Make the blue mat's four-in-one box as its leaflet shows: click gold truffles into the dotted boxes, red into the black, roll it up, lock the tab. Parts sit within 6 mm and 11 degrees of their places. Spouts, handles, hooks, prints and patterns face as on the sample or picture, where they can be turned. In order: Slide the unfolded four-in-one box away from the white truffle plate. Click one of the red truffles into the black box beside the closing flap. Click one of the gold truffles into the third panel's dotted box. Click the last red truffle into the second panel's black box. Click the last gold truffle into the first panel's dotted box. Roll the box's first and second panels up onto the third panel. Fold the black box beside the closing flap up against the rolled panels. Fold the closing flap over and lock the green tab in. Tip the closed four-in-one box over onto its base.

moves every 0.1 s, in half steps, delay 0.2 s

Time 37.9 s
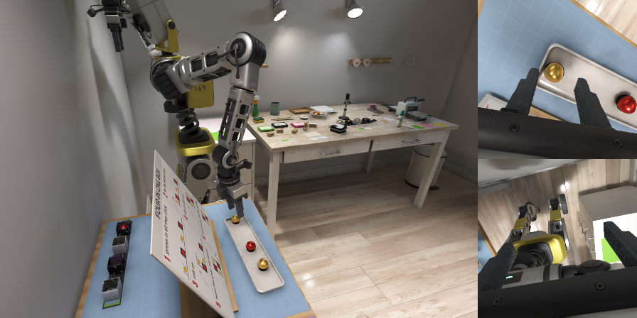C526 R375517550500600500472500596110e378486618 L500634423513599509555500417046e508511435

L495530504e490520469
L495536504e488526465
L497532500e489526470
L500520500e494516484
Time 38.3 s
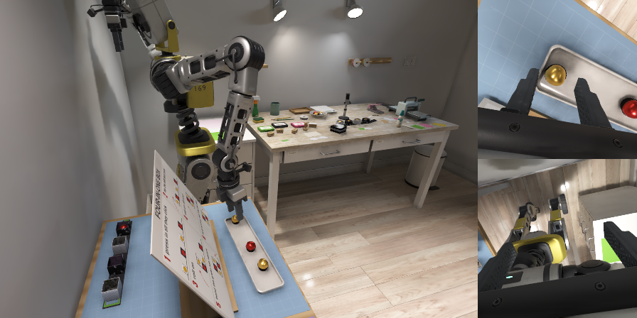C526 R375516550500600500472500596110e378486618 L500638423513599509555500417046e507513432

Le497506493
hold
hold
L500500500500500500479
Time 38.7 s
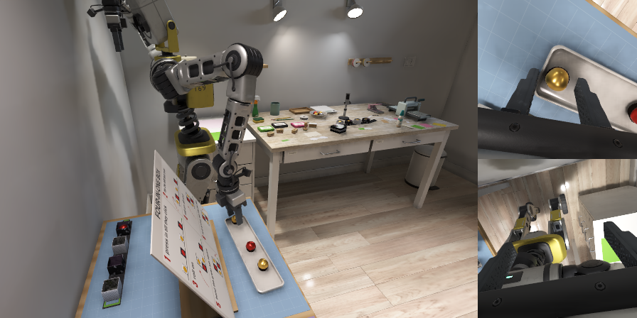C526 R375516550500600500471500596110e378486618 L499641424513599509555500417046e506517428

hold
hold
hold
L500498500
